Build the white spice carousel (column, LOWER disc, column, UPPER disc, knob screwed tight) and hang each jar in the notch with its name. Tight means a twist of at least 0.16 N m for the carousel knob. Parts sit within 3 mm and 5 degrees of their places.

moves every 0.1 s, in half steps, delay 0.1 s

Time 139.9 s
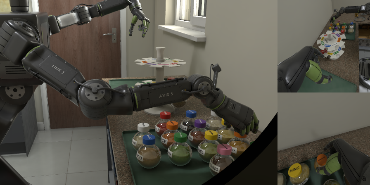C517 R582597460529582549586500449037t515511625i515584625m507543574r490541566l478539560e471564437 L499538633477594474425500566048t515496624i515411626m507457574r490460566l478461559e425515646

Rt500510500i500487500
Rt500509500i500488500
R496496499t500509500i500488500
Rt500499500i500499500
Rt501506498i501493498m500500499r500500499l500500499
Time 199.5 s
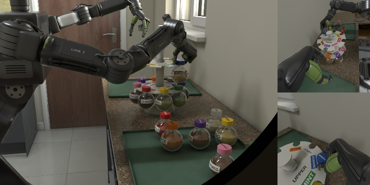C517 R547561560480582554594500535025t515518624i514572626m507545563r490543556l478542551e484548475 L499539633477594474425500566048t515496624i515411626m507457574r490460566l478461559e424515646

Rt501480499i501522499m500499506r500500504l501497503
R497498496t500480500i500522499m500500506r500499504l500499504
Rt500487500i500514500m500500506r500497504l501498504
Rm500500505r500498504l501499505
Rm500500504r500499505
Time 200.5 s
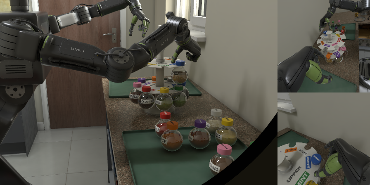C517 R552558551482582554595500532060t515496624i515598626m507544574r490540566l479539560e485546470 L499539634477594474425500566048t515496624i515411626m507457574r490460566l478461559e424515646

R529512401502524500500
R524522400502526500500
R524526400500526500500
R524526400500524500500
R524526400500524500500
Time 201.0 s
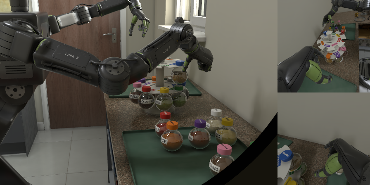C517 R561564524495582557600500509060t515496624i515598626m507544574r490540566l479539560e481553452 L499538633477594474425500566048t515496624i515411626m507457574r490460566l478461559e424515646

R524526400500526500500
R524526400500526500500
R524524400500526500500e482506457
R526526400500526500500e485502460
R525526402500526500500
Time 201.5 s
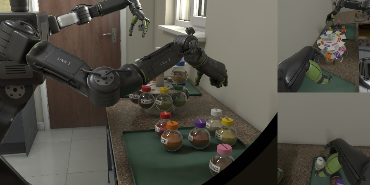C517 R569571497509582556599500484060t515496624i515598626m507544574r490540566l479539560e476556439 L499539633477594474425500566048t515496624i515411626m507457574r490460566l478461559e424515646

R525526402500526500500
R525524402500526500500
R525526402500526500500
R525526402500526498500
R525526402500526498500
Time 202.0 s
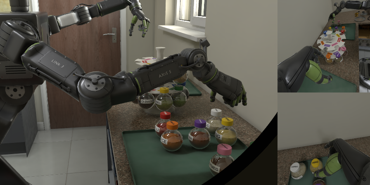C517 R578580468524582552591500458060t515496624i515598626m507544574r490540566l479539560e472557432 L499538633477594474425500566048t515496624i515411626m507457574r490460566l478461559e424515646

R525524402500526500500
R525524402500526500500
R525522404500526498500e508488501
R524522408500524500500e511482506
R517522428500520500500
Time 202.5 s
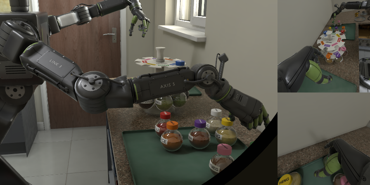C517 R585586444535582546580500440060t515496624i515598626m507544574r490540566l479539560e472555431 L499538633477594474425500566048t515496624i515411626m507457574r490460566l478461559e425515646

R511524457500512498500
R505520481498506498500
R499508494
hold
R496498499500500500500
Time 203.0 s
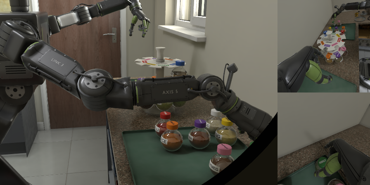C517 R587591437538582543576499435060t515496624i515598626m507544574r490540566l479539560e473555432 L499538633477594474425500566048t515496624i515411626m507457574r490460566l478461559e424515646

hold
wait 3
R496496503
hold
hold
R498498500
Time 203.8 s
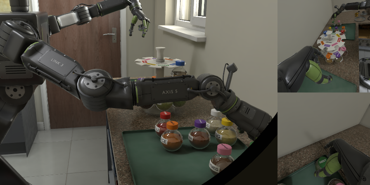C517 R587591438538582543576500435060t515496624i515598626m507544574r490540566l479539560e473555432 L499538633477594474425500566048t515496624i515411626m507457574r490460566l478461559e424515646

hold
R496498501t500507500i500495500
R491512496t500513500i500489500
R489526494t500513500i500489500
R491532496t499512500i500490500
R495530497t500512500i500489500
R498518500t500511500i500489500
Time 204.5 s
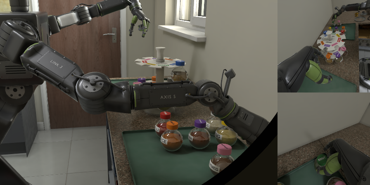C517 R586597437538582543576500435033t515514624i515581626m507544574r490540566l479539560e472558432 L499538633477594474425500566048t515496624i515411626m507457574r490460566l478461559e424515646

Rt500509500i500488500
Rt500508500i500487500
R496496499t500505500i500493499
Rt501504499i501493498r500500499l500500499
Rt501513497i502486496m500500497r500500497l501500497
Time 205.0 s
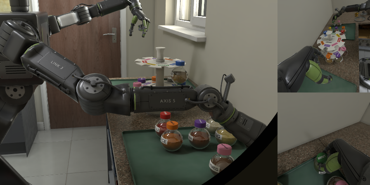C517 R586598437538582543576500435022t515520625i515571626m507544574r490540566l479539560e472558433 L499538633477594474425500566048t515496624i515411626m507457574r490460566l478461559e424515646

Rt502520495i503481495
Rm500500497r500500497l501501497
R498494498t502521494i503479494m500500497r500500497l501500497
R498478498500496500500t502521495m500500497r500500497l500500498
R496456501500490500500m500500497r500500497l500500498
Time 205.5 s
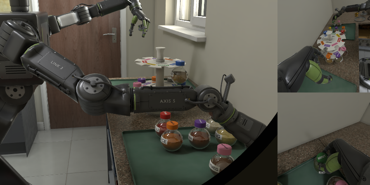C517 R586597437537582544577500436020t515522624i515570625m507544569r490540561l479539555e472558432 L499539633477594474425500566048t515496624i515411626m507457574r490460566l478461559e424515646

R493430507500482500500
R487414519500474500500m500500497r500501497l500501498
R477416539500470500500
R466430559502468500500m500500497l500501498
R457452577502470502500m500501498r499501499e491496483
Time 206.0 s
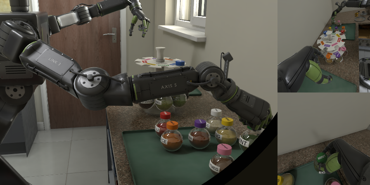C517 R581577446526582551590499456020t515522624i515570625m507544565r490541557l479540552e471553427 L499538633477594474425500566048t515496624i515411626m507457574r490460566l478461559e424515646

R452470584500472502500
R449480589500472500500
R449482591502474500500m500500499r500501499l500501499
R449482591502474500500
R451482588500474502500
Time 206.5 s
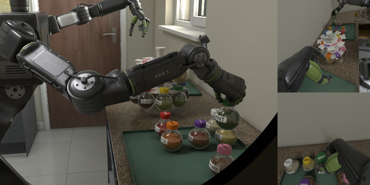C517 R569572468513582556597499477021t515522624i515570625m507545563r490542556l478541551e468555425 L499538633477594474425500566048t515496624i515411626m507457574r490460566l478461559e425515646

R451482588500474502500
R451482590502474500500
R449482589500474500500
R449482589500474500500
R451480590500474500500e517498525
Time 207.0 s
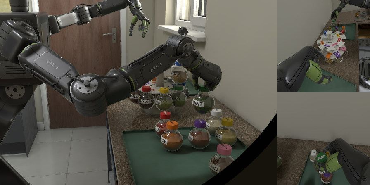C517 R554567495498582557600499504021t515522624i515570625m507545562r490542556l478542551e470557429 L499539633477594474425500566048t515496624i515411626m507457574r490460566l478461559e425515646

R451482590500472500500e520496529
R451480588500472500500
R451480588502474502500
R451482590502474500500
R453482590500474500500
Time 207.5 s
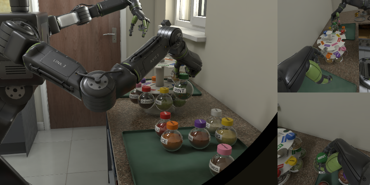C517 R541563518485582555596500527021t515522624i515570625m507545562r490542556l478542551e475557439 L499539633477594474425500566048t515496624i515411626m507457574r490460566l478461559e425515646

R457484587500476500500
R464486582500478500500
R475492564500482500500
R485496541500488500500
R493496518
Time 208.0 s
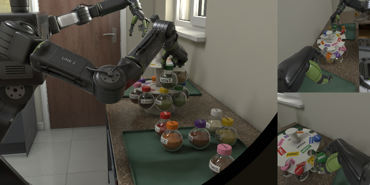C517 R532560539474582550589500546021t515522624i515570625m507545562r490542556l478542551e480556452 L499539634477594474425500566048t515496624i515411626m507457574r490460566l478461559e425515646

R496496503502498500500
hold
hold
hold
hold
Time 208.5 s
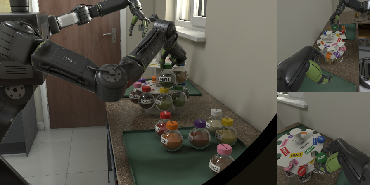C517 R531560541473582550588500548021t515522624i515570625m507545562r490542556l478542551e480556452 L499538633477594474425500566048t515496624i515411626m507457574r490460566l478461559e425515646

R499498496
R499498494
hold
hold
hold
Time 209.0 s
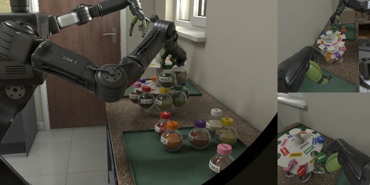C517 R532560540473582551588500548021t515522624i515570625m507545562r490542556l478542551e480556452 L499539633477594474425500566048t515496624i515411626m507457574r490460566l478461559e425515646

R496496511
R493494526
R492494534
R494496534
R503498528
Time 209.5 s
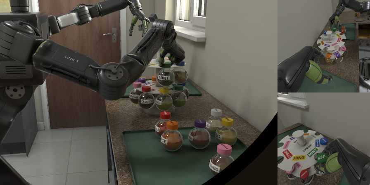C517 R531560547473582550588500548021t515522624i515570625m507545562r490542556l478542551e481555457 L499539634477594474425500566048t515496624i515411626m507457574r490460566l478461559e425515646

R515496524
R535496522t503521495r500501500
R553498523
R556498528
R551496533
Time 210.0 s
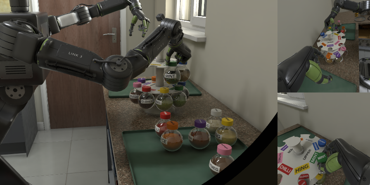C517 R543560556472582551588500548021t516521624i515570625m507545562r490543556l478542551e484550469 L499539633477594474425500566048t515496624i515411626m507457574r490460566l478461559e425515646

R538496532500502498500
R523496524
R508498511
R498500498
R497502494
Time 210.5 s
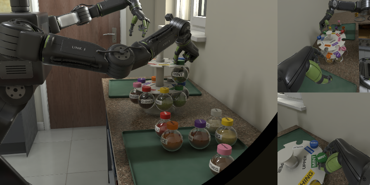C517 R548560561473582551588500547021t516522624i515570625m507545562r490543556l478542551e484545477 L499539633477594474425500566048t515496624i515411626m507457574r490460566l478461559e424515646

R497502494
hold
hold
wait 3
R495500497
hold
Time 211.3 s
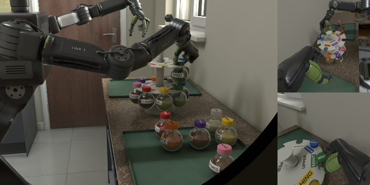C517 R548561561473582551588500547021t516522624i515570625m507545562r490543556l478542551e484546477 L499539633477594474425500566048t515496624i515411626m507457574r490460566l478461559e424515646

hold
hold
Rt501511498i501490498
R498498498t499500500i500499500
Rt500498500i500502500
Rt500496500i500504500
